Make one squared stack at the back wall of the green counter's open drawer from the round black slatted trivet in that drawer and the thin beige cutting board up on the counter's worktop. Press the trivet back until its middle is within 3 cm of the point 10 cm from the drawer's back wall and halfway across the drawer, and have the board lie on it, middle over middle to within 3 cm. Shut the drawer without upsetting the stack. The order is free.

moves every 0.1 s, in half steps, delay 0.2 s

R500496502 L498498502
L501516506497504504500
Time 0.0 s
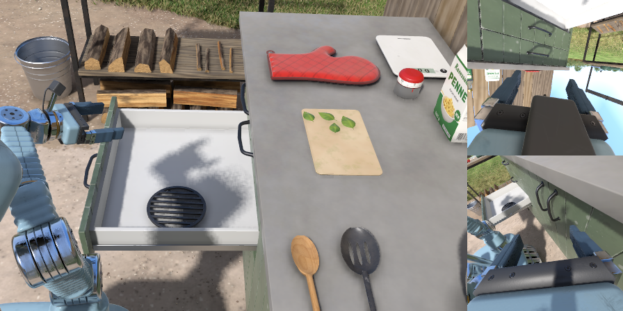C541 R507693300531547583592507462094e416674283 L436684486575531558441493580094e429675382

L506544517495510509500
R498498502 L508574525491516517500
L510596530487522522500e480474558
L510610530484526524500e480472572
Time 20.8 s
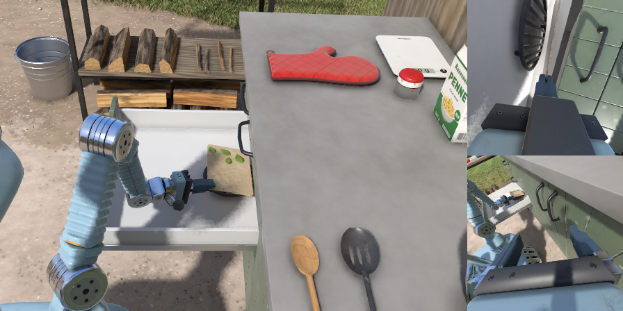C541 R507693300531547583592507462094e416674283 L498768518590520538519402508002e436681467

L502500500500500500540
L502498500500500498532
L502496500500500500540
L500496500500500500527
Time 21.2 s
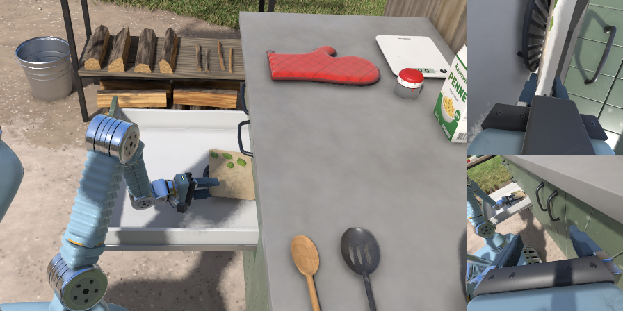C541 R507693300531547583592507462094e416674283 L500770518590521538519402508042e439683468

L500496500500500500526
hold
hold
L500496500
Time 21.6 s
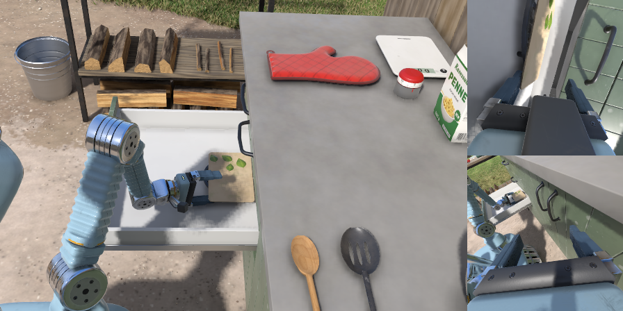C541 R507693300531547583592507462094e416674283 L500770518590521538519402508090e440683468

hold
hold
hold
L479498491
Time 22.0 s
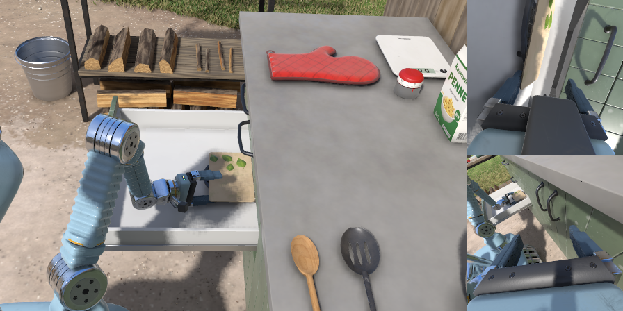C541 R507693300531547583592507462094e416674283 L501770518590521538519402508090e440683468

L456494482
L443480476500502502500
L441462473499506508500
L445436474496510514500
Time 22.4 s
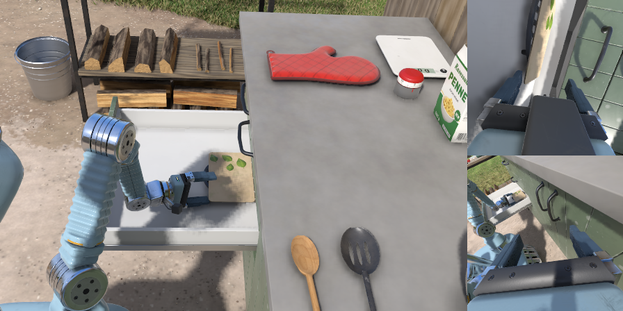C541 R507693300530547583592507462094e416674283 L495769516590521538520402508089e437682467

L447414474495514520500
L441408475495516521500
L430412480495514521500
L415426484497512522500e415494401
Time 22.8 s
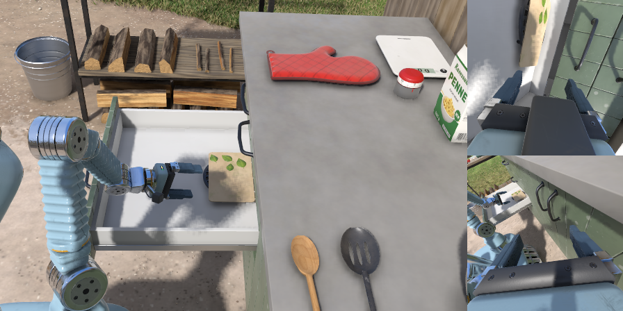C541 R507693300530547583592507462094e416674283 L483755510590532530530405509089e415673454

L403440484497512520500
L395460485495512518500
L389474488496510516500
L384484491496510514500
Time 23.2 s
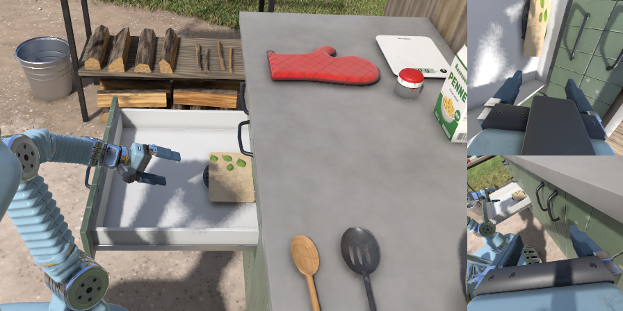C541 R507693300530547583592507462094e416674283 L465742507587545521544411508089e395670433

L386488492496510512500
L386490492496508512500
L384492491496508514500e519494509
L384492491496508514500e523494522
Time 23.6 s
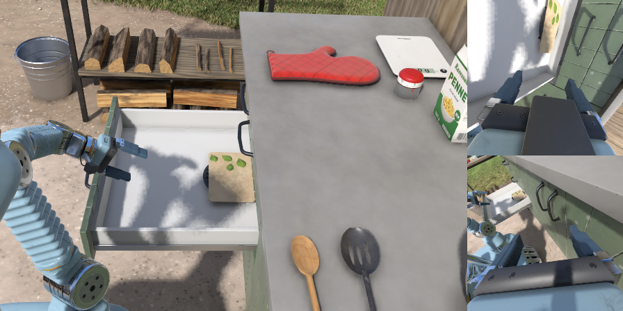C541 R507693300531547583592507462094e416674283 L442739505583553515553415506089e394670426

L386492492496508512500e516498531
L386492492496508512500e509502538
L388496492496510512500e507506548
L394520493497508510500e509510566
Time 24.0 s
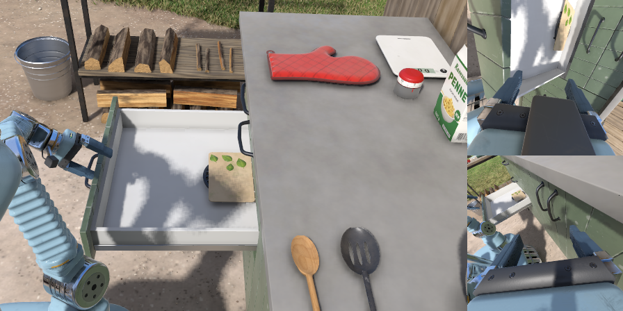C541 R507693300530547583592507462094e416674283 L417737503579561510560420505089e397669428

L410548495497506510500e504514573
L444576496497506508500e484518556
L476598499e454522528
L496610501e432528512
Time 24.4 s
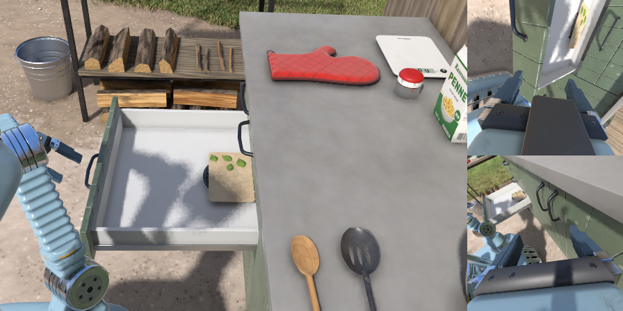C541 R507693300530547583592507462094e417674283 L397744501575566505566425504089e398671440

L502606500e428532508
L504588501
L502562500
L500532500
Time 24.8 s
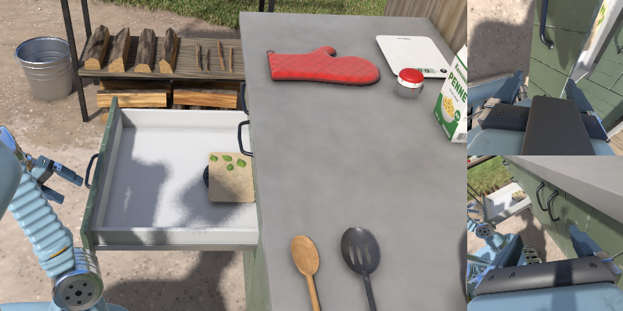C541 R507693300530547583592507462094e417674283 L396766501575566503566425503089e384677444

L500510500
hold
hold
L516496500
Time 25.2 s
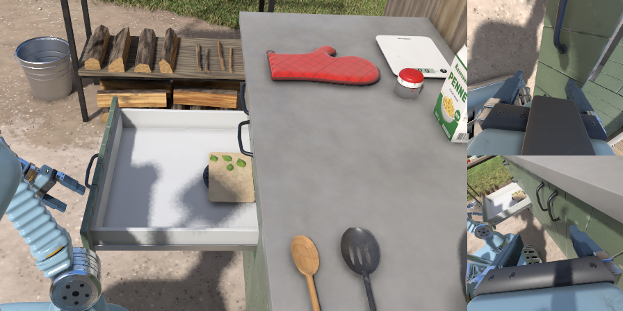C541 R507693300531547583592507462094e416674283 L396773501575567503566425503089e378681445

L532496503
L544498502
L552498503
L572498502e541482508
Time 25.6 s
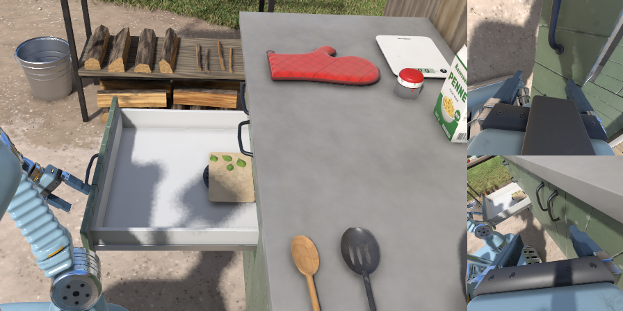C541 R507693300531547583592507462094e416674283 L400772501574567503567426503089e381679446

L590498505e553480510
L602498505e563480511
L610498506e565482511
L612498506e550486505
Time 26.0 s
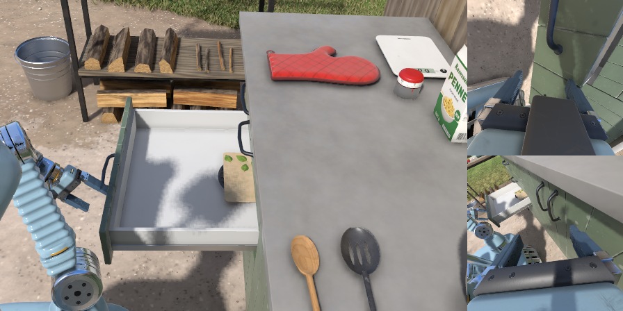C541 R507693300531547583592507462094e416674283 L416772502574567504567426503089e389676447

L610498506e526492500
L608496506e514496498
L610496506e512498504
L610496506
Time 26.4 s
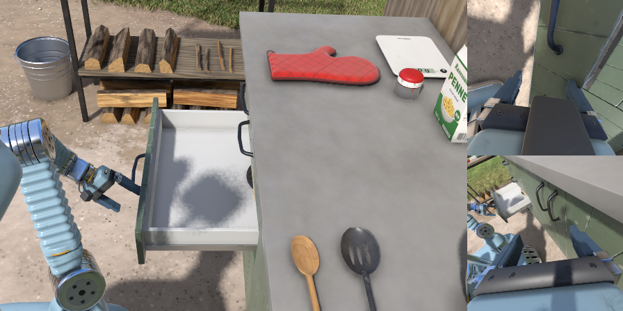C541 R507693300531547583592507462094e416674283 L439772503574567503567426504089e399673449

L610496506
L608496506
L610498506
L610498506
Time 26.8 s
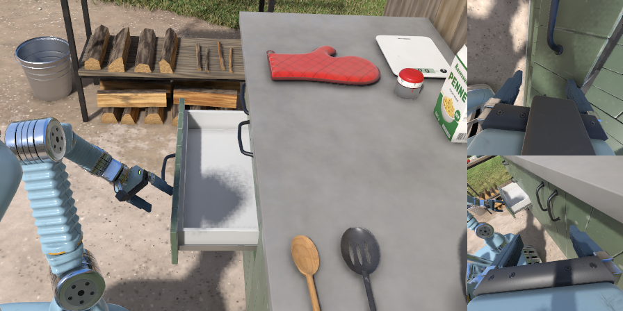C541 R507693300531547583592507462094e416674283 L462772504574567503567426504089e404673451

L610498508
L610496508
L606496507
L598496506
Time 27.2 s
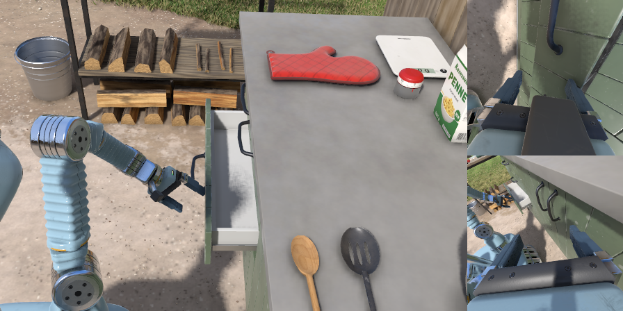C541 R507693300531547583592507462094e416674283 L486772505574567503567426503089e415673456

L586496504
L572496504
L558496502
L544496502
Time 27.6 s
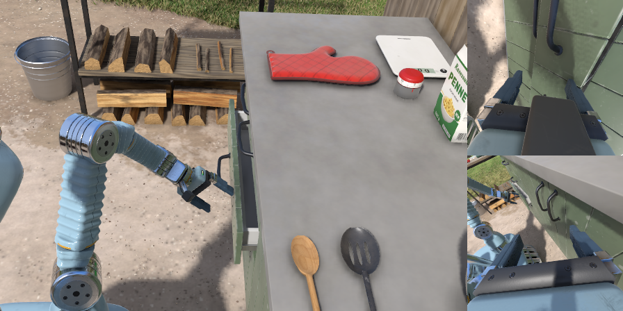C541 R507693300531547583592507462094e416674283 L506772506574567503567426503089e429675458

L532496501
L524496501
L522496501
L520498501
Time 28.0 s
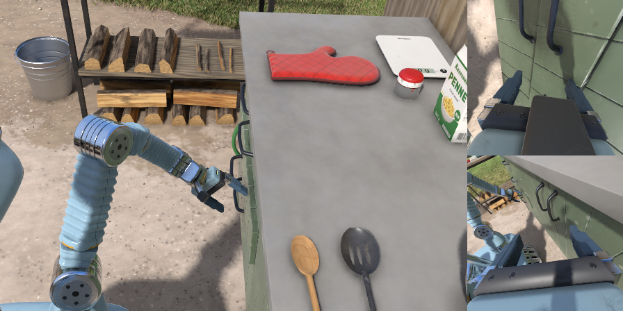C541 R507693300531547583592507462094e416674283 L514772507574567503567426503089e437677459

L518498501
L510496499
L506496501
hold
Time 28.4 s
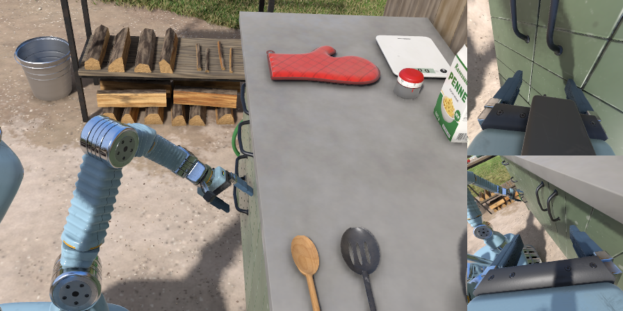C541 R507693300531547583592507462094e416674283 L518772507574567503567426503088e440678459

hold
L482486495
L455476491
L425466487
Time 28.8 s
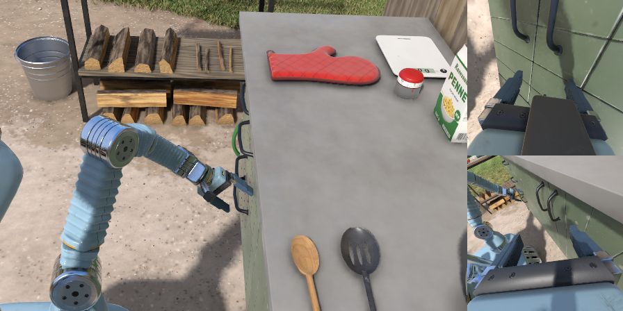C541 R507693300530547583592507462094e416674283 L518772507574567503567426503089e440678459

L415464484
L425468485
L443476488
L469486493
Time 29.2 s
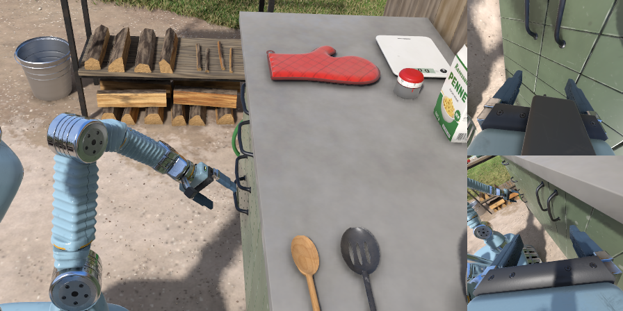C541 R507693300530547583592507462094e416674283 L504766504575566504566425503089e424674457

hold
hold
hold
L498496500
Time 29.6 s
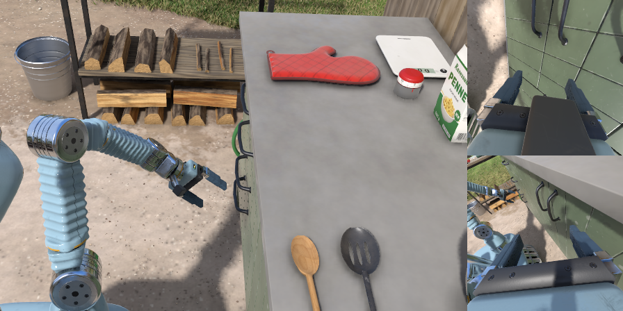C541 R507693300530547583592507462094e416674283 L498764503574567503567426503089e414673455

hold
hold
hold
hold
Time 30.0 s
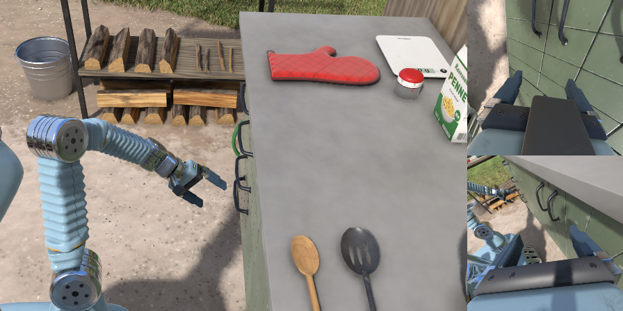C541 R507693300530547583592507462094e416674283 L498763503574567503567426503089e414673455

hold
hold
hold
hold
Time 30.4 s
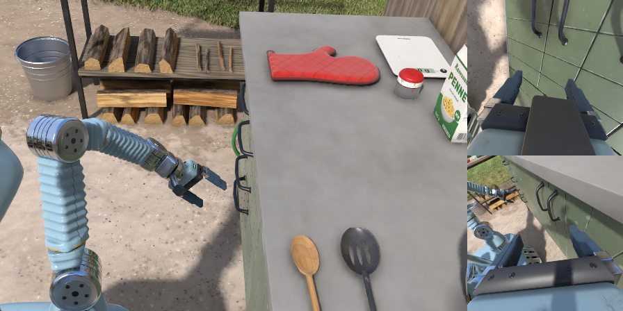C541 R507693300531547583592507462094e416674283 L498763503574567503567426503089e414673455

hold
hold
hold
hold
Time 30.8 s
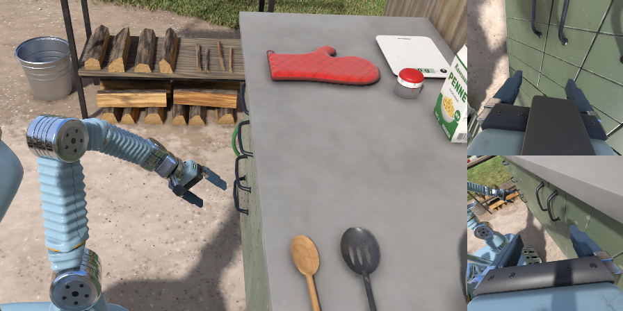C541 R507693300531547583592507462094e416674283 L498764503574567503567426503089e414673455

done
